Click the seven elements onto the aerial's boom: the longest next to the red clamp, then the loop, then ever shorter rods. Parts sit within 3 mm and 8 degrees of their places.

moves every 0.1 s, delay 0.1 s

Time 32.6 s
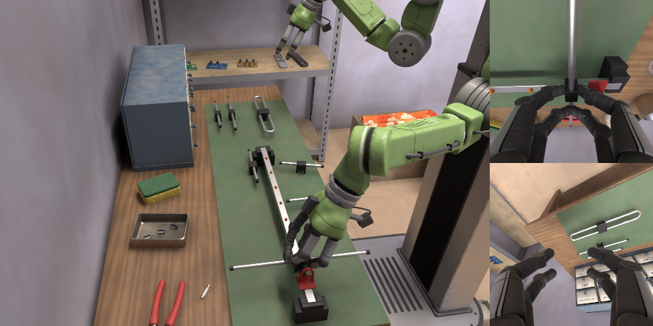C535 R530613571459591510475500403050t518467646i518533647m482533647r482467647e610596527 L523646384457590489513494401013t519514645i518485645m482496646r482504646e615591429

L502496500
L502494500
L501494500
hold
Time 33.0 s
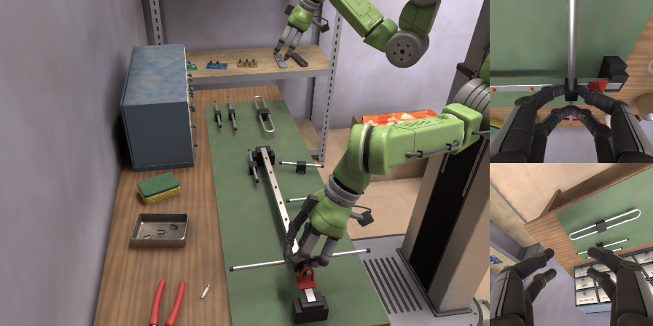C535 R529614570459591511475500403050t518467646i518533647m482533647r482467647e610596527 L523645384458590490513495401013t519514645i518485645m482496646r482504646e616591429

hold
hold
L501499500
hold
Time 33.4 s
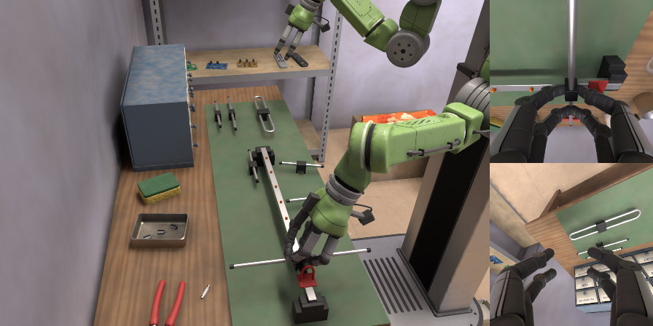C535 R529613570459591511475500403050t518467646i518533647m482533647r482467647e610596527 L523644384457590490513495401013t519514645i518485645m482496646r482504646e616591429

hold
hold
R498504495501507501500t500502500i500497500m500497500r500503500 L501502500t500480490i500530484m500530481r500470481
R495509489501514501500t500507499i500490498m500490498r500510498 L501504500t500499500i500501500m500501500r500499500
R491515482502522501500t500502500i500496500m500496500r500504500 L501504500t500501500i500499500m500499500r500501500
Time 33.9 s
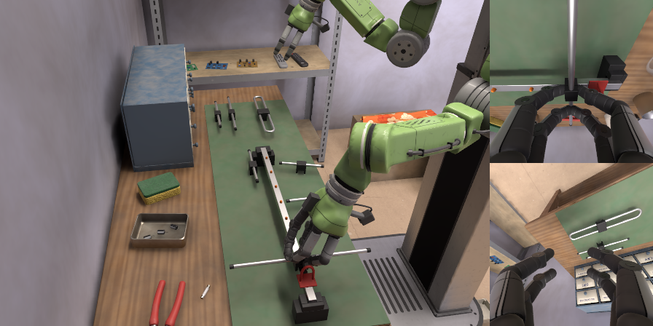C535 R529614570459590512471500404050t518467646i518533647m482533647r482467647e611596527 L523645384457590490513495401013t519514645i518485645m482495646r482504646e616591429

R488519478502527502500t500499500i500502500m500502500r500498500 Lt500501500i500499500
R487520476502530503500m500505501r500495501 Lt500501499i500499499m500499499r500501499
R486520476502531503500 Lt500502499i500499499m500499499r500501499
R486521476502531503500 Lt500509500i500492500m500489500r500511500
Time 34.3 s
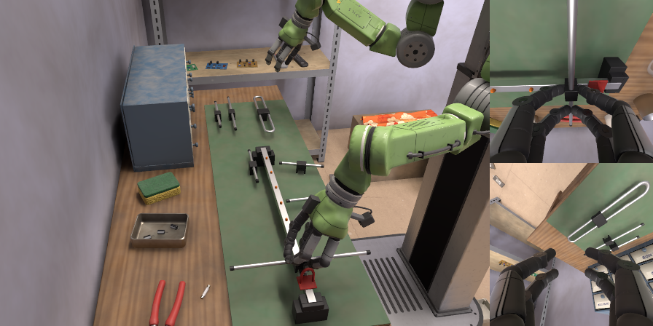C535 R524621562465589529439502421045t518469646i518530646m482530646r482470646e615596528 L523646384457590490513495401019t519517645i518482646m482493647r482507646e616591429

R485520476501530503500 L501497501t500510501i500491501m500485500r500515500
R486521476501530503500 L501484501t500506501i500495501
R487521478501530502500 L501469500t500501501i500500501
R488521482501526502500 L502453499t500497501
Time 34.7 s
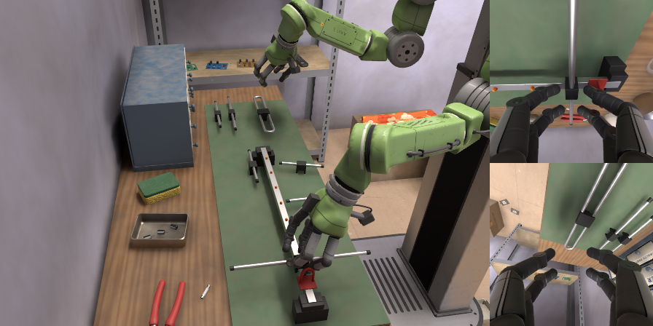C535 R518630552479587545411502454047t518468646i518531646m482531647r482469647e605597530 L523643384457590490513495401035t519526646i518475646m482480646r482520646e616591430

R490521486501521502500 L504442498501499500500i500502500
R494519493500513501500 L513441492501495500500
R498515498499507501500 L525448484501491500500
R500508501 L539463475502486500500
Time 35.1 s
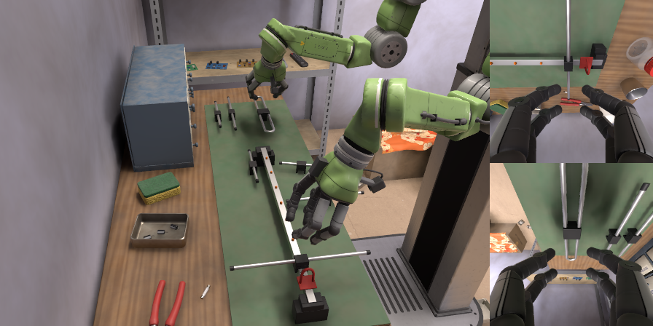C535 R513639547492585551401501484047t518468646i518531646m482531647r482469647e594596528 L525622382457590489516495401031t519523647i518477647m482478646r482522646e615588428

L549477468502482500500
R501499500500500500500 L553490465502480499500
L552498464502479499500
L546503468502481500500
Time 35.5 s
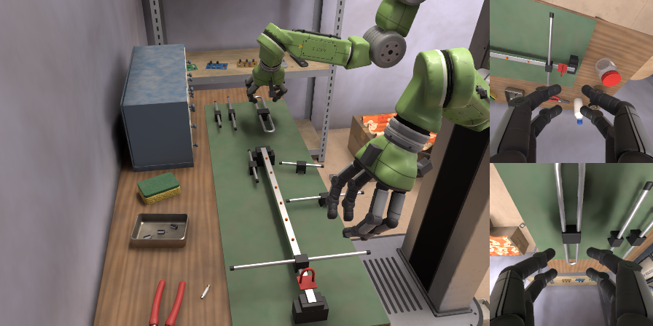C535 R513641547493586551401500486047t518468646i518531646m482531647r482469647e593596527 L543611369460590481538498407030t519523647i518477646m482478646r482522646e618586430

L539504473502484500500
L528506482501489499500
L517508489500494499500
L508506496
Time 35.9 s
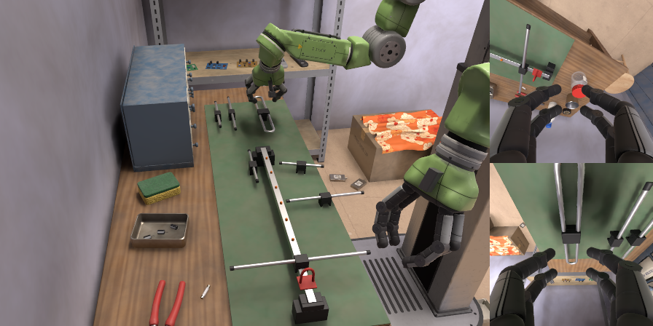C535 R513641547493586551401500486047t518468646i518531646m482531647r482469647e593596527 L558612357465590476557501418030t519523647i518477646m482478646r482522646e619587431

L503502499500499500500
hold
hold
hold
hold
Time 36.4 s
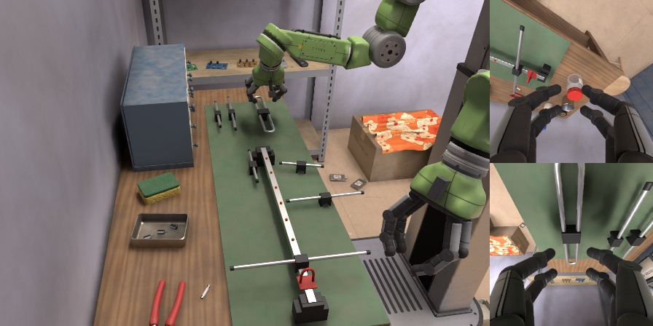C535 R513641547493586551401500486047t518468646i518531646m482531647r482469647e593596527 L560614356466591475559500419030t519523647i518477646m482478646r482522646e620587432

hold
R501500502
hold
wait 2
R500510503
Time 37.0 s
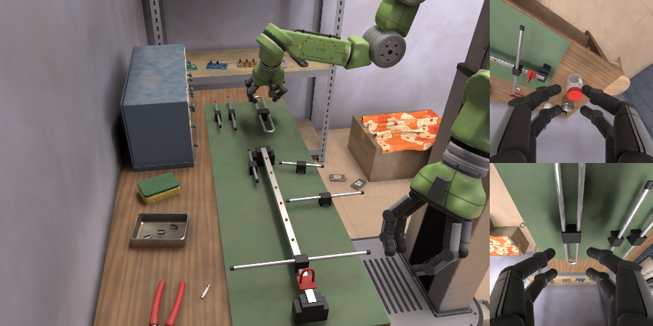C535 R513641547493586551401500486047t518468646i518531646m482531647r482469647e593596528 L560614356466591475559500419030t519523647i518477646m482478646r482522646e620587431

R499521507
R499525508499500500500
R499522507
R500517505
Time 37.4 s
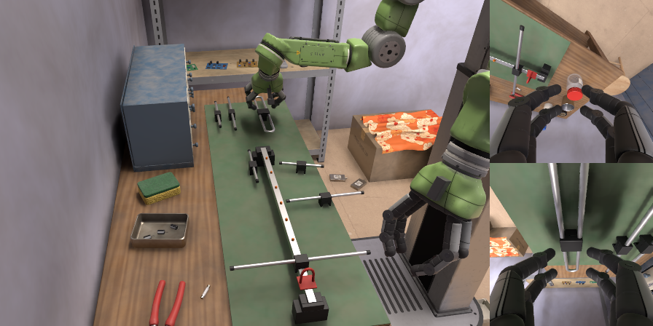C535 R512649549493586551401500486047t518468646i518531646m482531647r482469647e593596528 L560614356466591475559500419030t519523647i518477646m482478646r482522646e620587431

R500512504
R501506502
hold
hold
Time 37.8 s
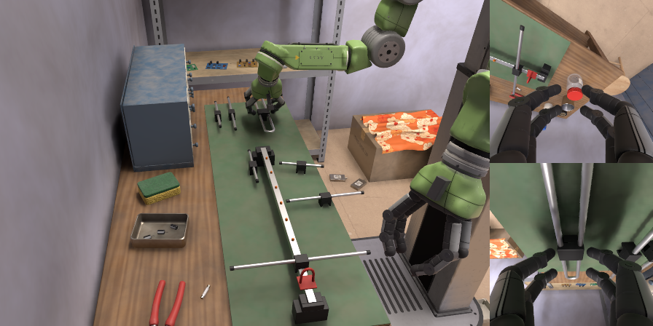C535 R512654551493586550401500486047t518468646i518531646m482531647r482469647e593596528 L560614356466591475559500419030t519523647i518477646m482478646r482522646e620587431

Rt500502500i500498500m500497500r500503500
Rt500504500i500496500m500495500r500505500
Rt500504500m500495500r500505500
Rt500504500i500496500m500495500r500505500
Rt500504500i500496500m500495500r500505500
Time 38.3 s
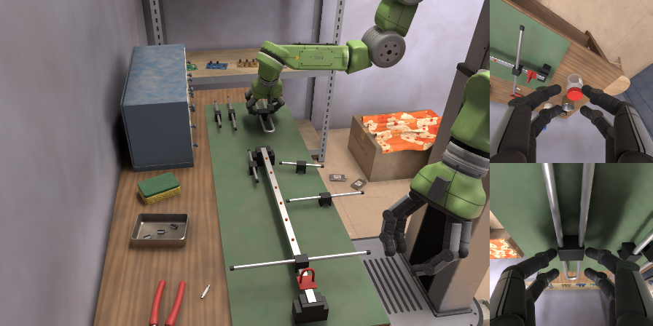C535 R512654551493586550401500486041t518472646i518528646m482528647r482472647e593596528 L560614356466591475559500419030t519523647i518477646m482478646r482522646e620587431

Rt500504500i500496500m500495500r500505500
Rt500501500i500500501m500495500r500505500
Rt500499500i500501500m500495500r500505500
Rm500495500r500505500
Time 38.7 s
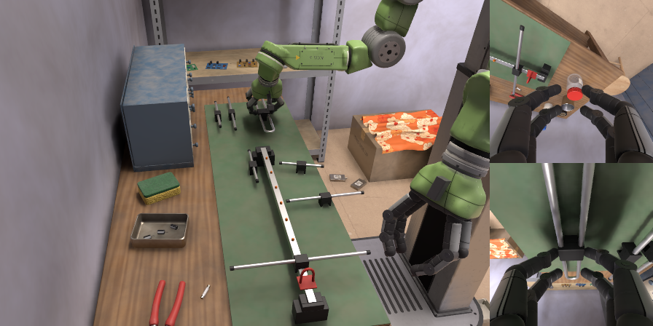C535 R512654551493586550401500486036t518475646i518527647m482522647r482478647e593596528 L560614356466591475559500419030t519523647i518477646m482478646r482522646e620587431

Rm500495500r500505500
Rm500495500r500505500
Rm500495500r500505500
Rm500495500r500505500
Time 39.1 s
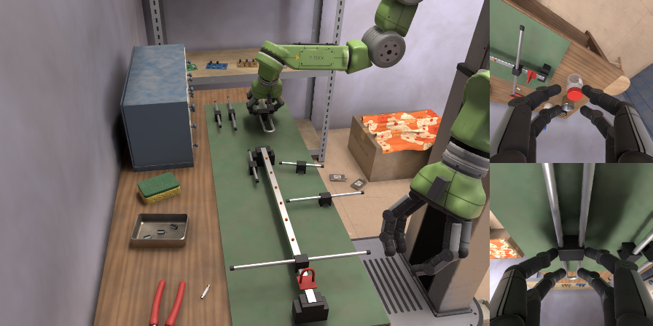C535 R512654551493586550401500486038t518473646i518527646m482516647r482484647e593596528 L560614356466591475559500419030t519523647i518477646m482478646r482522646e620587431

Rm500495500r500505500
Rm500495500r500505500
Rm500495500r500505500
Rm500495500r500505500
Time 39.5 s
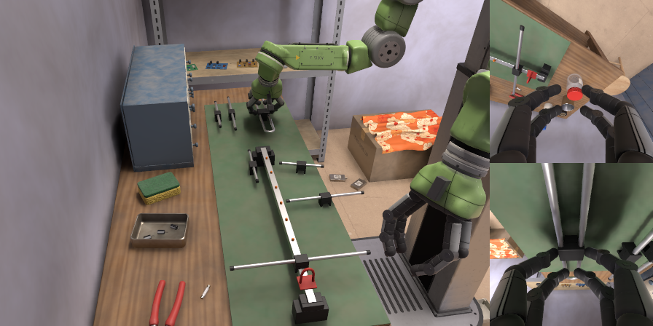C535 R512654551493586550401500486038t518474646i518527646m482511647r482489647e593596528 L560614356466591475559500419030t519523647i518477646m482478646r482522646e620587431

Rt500501500i500499500m500498499r500502499
Rt500517495i500475492m500478488r500522488
Rt500502500i500498500m500497500r500503500
Rt500509497i500487496m500487494r500513494
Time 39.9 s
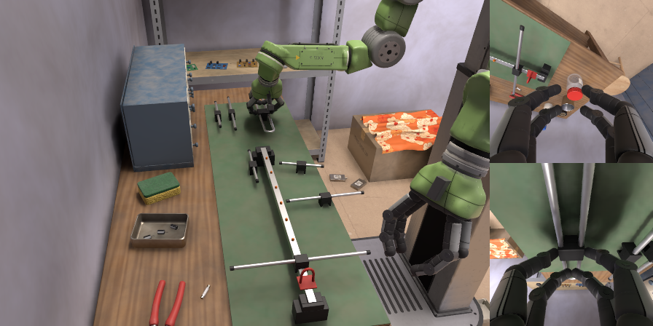C535 R512654551493586550401500486034t518475646i518525646m482506646r482494646e593596528 L560614356466591475559500419030t519523647i518477646m482478646r482522646e620587431

Rt500525489i500466484m500467477r500533477
Rt500538478i500449466m500453456r500547456
Rt500539477i500447463m500452453r500548453
Rm500453454r500548454
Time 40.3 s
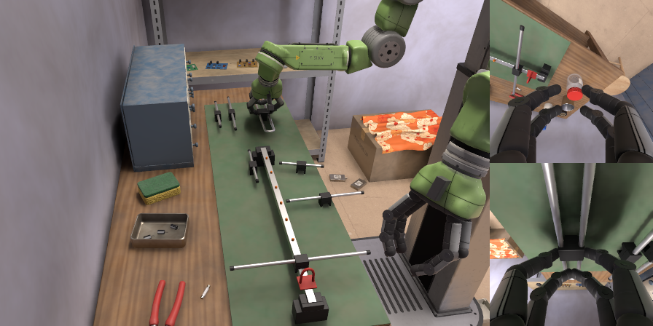C535 R512654551493586550401500486031t518478645i518524645m482504645r482496645e593596528 L560614356466591475559500419030t519523647i518477646m482478646r482522646e620587431

Rm500453455r500547455
Rt500538479
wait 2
R501484497500499500500
R501469491500497500500
R503462474500492501500
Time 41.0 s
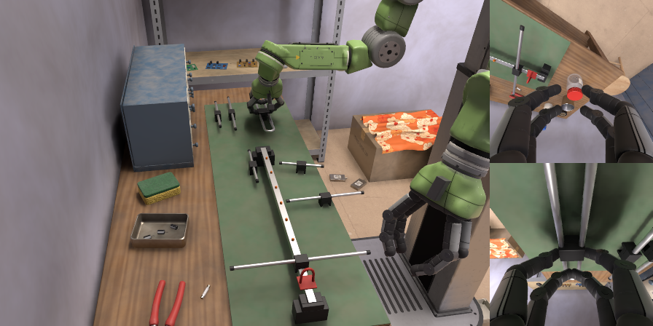C535 R512652550493586550401500486031t518478645i518525645m482504645r482496645e593596528 L560614356466591475559500419030t519523647i518477646m482478646r482522646e620587431

R505463457500487500500
R506472444500483500500
R506483437500482500500
R507492434500481500500
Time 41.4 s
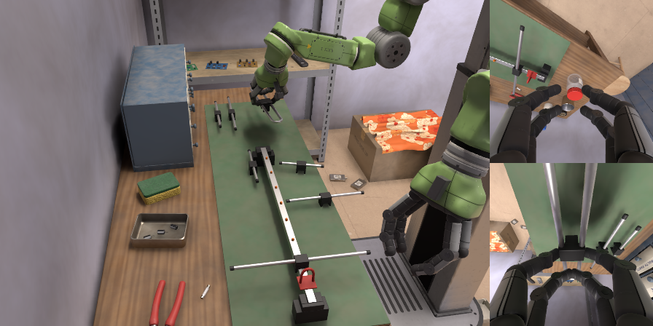C535 R513638534484586548405499469031t518478645i518525645m482504645r482496645e596596526 L560614356466591475559500419030t519523647i518477646m482478646r482522646e620587432

R507496434500480499500
R507498434500479500500
R507499433499479500500
R507500433499479500500 L502499501
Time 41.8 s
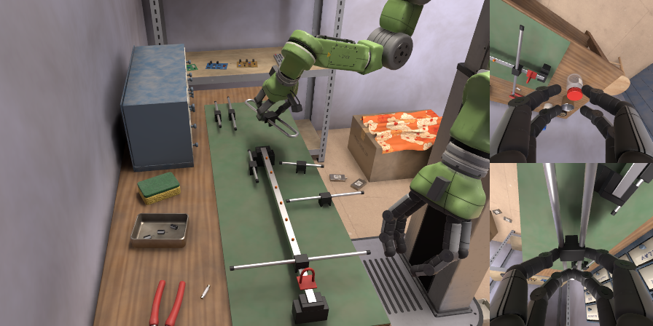C535 R514635507471585543417500444031t518478645i518525645m482504645r482496645e595595522 L560614356466591475559500419030t519523647i518477646m482478646r482522646e620587431

R507500433499480500500
R507500433499479500500
R507499433499479500500
R506499433499479499500
